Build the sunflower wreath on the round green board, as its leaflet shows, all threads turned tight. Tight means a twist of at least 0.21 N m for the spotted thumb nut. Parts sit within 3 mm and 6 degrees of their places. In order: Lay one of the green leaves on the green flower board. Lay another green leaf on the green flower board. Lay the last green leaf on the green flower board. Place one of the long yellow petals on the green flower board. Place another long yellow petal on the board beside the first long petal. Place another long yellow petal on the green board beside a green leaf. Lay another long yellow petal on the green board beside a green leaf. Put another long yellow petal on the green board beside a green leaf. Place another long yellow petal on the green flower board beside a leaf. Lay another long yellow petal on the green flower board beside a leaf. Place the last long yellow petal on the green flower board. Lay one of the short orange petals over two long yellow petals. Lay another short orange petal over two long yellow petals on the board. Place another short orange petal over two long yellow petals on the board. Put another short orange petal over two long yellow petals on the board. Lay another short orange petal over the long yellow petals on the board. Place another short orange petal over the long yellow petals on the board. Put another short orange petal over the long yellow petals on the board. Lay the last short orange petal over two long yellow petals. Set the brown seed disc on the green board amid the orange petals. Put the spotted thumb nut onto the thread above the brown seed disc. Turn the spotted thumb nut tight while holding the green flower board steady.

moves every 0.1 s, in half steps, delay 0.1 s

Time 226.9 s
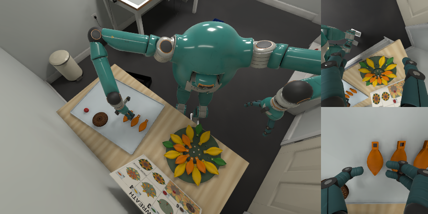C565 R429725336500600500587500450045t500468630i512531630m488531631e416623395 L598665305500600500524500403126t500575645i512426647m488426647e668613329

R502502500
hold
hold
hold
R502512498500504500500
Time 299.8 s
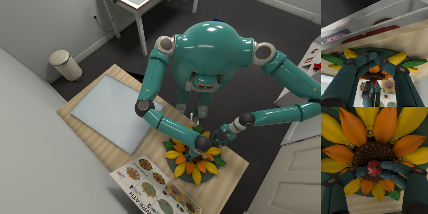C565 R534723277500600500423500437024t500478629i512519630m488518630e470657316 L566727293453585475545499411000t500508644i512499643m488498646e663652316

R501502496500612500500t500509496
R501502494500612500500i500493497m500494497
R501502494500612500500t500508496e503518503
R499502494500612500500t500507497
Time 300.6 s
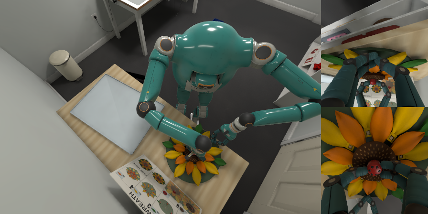C565 R535723277500600500443500582024t500478629i512520631m488518630e471662317 L566727293453584475545499411000t500508644i512499643m488498646e663652316

R497502495500612500500
R497502495500614502500
R497502497500612502500
R497502497500612500500
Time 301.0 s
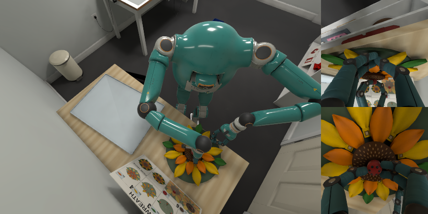C565 R535723277500600500521500598024t500478629i512520631m488518630e472665318 L566727293453585475545499411000t500508644i512499643m488498646e663652316

R497502497500614500500
R496502499500614502500
R496502499500612502500
R498502500500612500500
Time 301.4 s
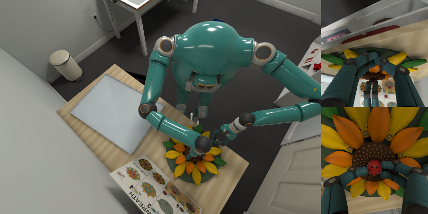C565 R535723276500600500586500550024t500478629i512520631m488518630e473668318 L566727293453585475545499411000t500508644i512499643m488498646e663652316

R498502500500604500500e506526508
R498502500500566500500
R500502500500524500500
hold
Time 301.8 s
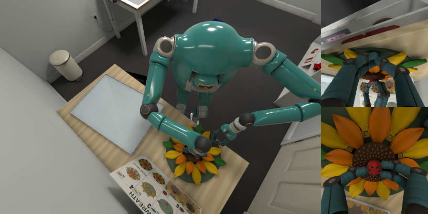C565 R535723276500600500599500484024t500478629i512520631m488518630e474672320 L566727293453585475545499411000t500508644i512499643m488498646e663652316

hold
Rt500505498i500495498m500496498
R500502500500496500500t500502499i500498499m500498499
R500502500500492500500t500499500i500501500m500501500
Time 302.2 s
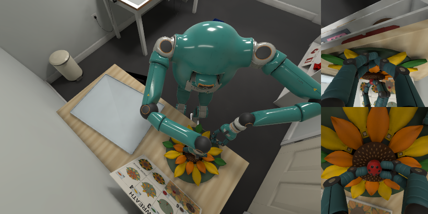C565 R535723276500600500598500482024t500478630i512520631m488518630e474672320 L566727293453585475545499411000t500508644i512499643m488498646e663652316

R500502500500480500500t500498500i500502500m500502500
R500502500500444500500t500497500i500503500m500504500
R502500498500406500500t500496500i500504500m500504500
R502498498500388500500t500497500i500503500m500504500
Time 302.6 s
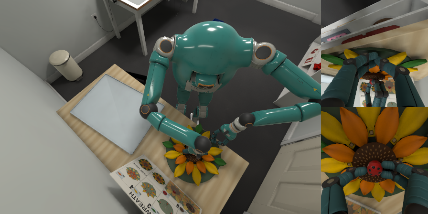C565 R535723276500600500599500512029t500475629i512522631m488521630e473671320 L566727293453585475545499411000t500508644i512499643m488498646e663652316

R502500498500386500500t500499500m500503500
R500500500502384500500
R500500500500382500500
R500500500500384500500
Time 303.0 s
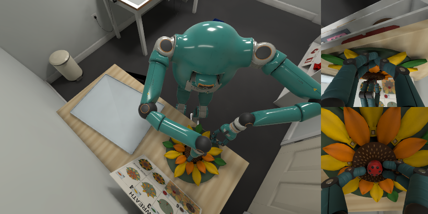C565 R535723276500600500557500582034t500473629i512525631m488524630e473667318 L566727293453585475545499411000t500508644i512499643m488498646e663652316

R500500500500386500500
R500500500502384498500
R500500500502384500500
R500500500500384500500
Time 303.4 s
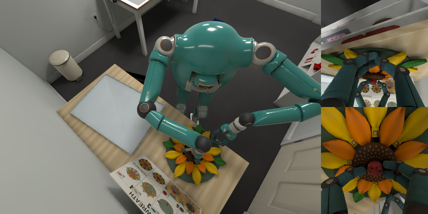C565 R535723277500600500476500597034t500474629i512525631m488524630e472664318 L566727293453585475545499411000t500508644i512499643m488498646e663652316

R500500500500384500500
R498502500500386498500
R500500500500386498500
R500500500500384500500 Li500497503
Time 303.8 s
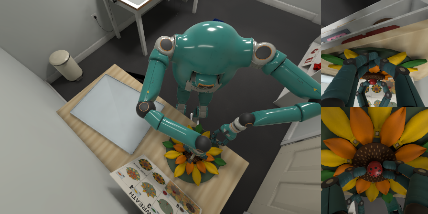C565 R535723277500600500411501546034t500474629i512525631m488524630e471661317 L566727293453585475545499411000t500508644i512499643m488498646e663652316

R500500498500384500500
R498500498500384500500
R498500500500384500500
R498500500502384500500
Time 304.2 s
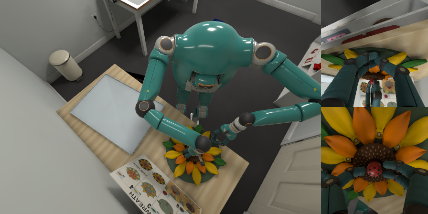C565 R535723277500600500407500463034t500474629i512525631m488524630e471658317 L566727293453585475545499411000t500508644i512500643m488498646e663652316

R500502498502386500500
R500502498500386500500
R500500498500386498500
R498500498500384500500
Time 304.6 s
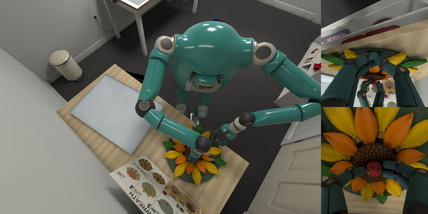C565 R535723277500600500466500406034t500474629i512525631m488524630e471656316 L566727293453585475545499411000t500508644i512500644m488498646e663652316

R498500498500384500500
R500500498500382500500
R502500498502390500500
R500502498502430500500
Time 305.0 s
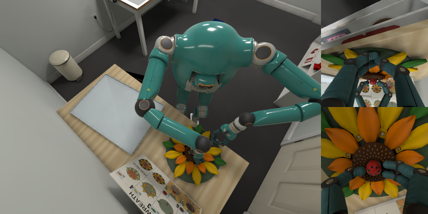C565 R534723276500600500548500412034t500474629i512525631m488524630e471655316 L566727293453585475545499411000t500508644i512500644m488498646e663652316

hold
hold
R500500500
Rt500506500i500496500m500496500
Rt500507500i500495500
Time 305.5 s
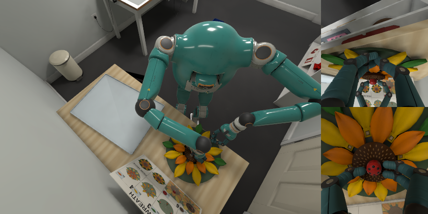C565 R534723276500600500565501424034t500474629i512525631m488524630e472654316 L566727293453585475545499411000t500508644i512500644m488498646e663652316

R500500498500502500500t500503500i500495500m500496500
R502500498500504500500t500499500i500495500m500495501
R502500498500510500500t500502498i500498498m500498499 Li500496503
R500502498500528500500t500509495i500494496m500495497
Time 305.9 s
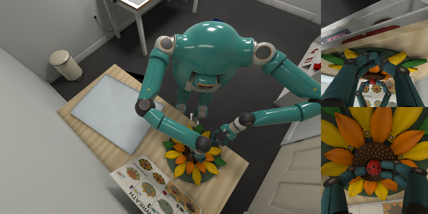C565 R534723277500600500563501422026t500476630i512520631m488519631e471654316 L566727293453585475545499411000t500508644i512500644m488498646e663652316

R500502498500550500500t500510495m500495497
R500500498498576500500t500507497i500496498m500498499
R502500498498600500500t500507497i500495498m500497499
R502500498500612500500t500508497
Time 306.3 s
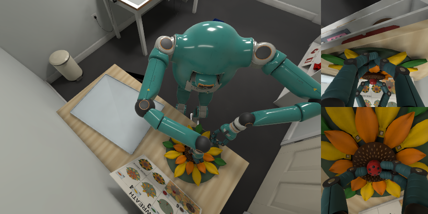C565 R534723277500600500525500403024t500478629i512520630m488518629e471655316 L566727293453585475545499411000t500508644i512500644m488498646e663652316

R502500498500612500500t500509496i500494498m500496498
R502500498500612500500t500512495i500491497m500493497 Lt500500499
R502500498500614500500t500511496
R503500497500612500500
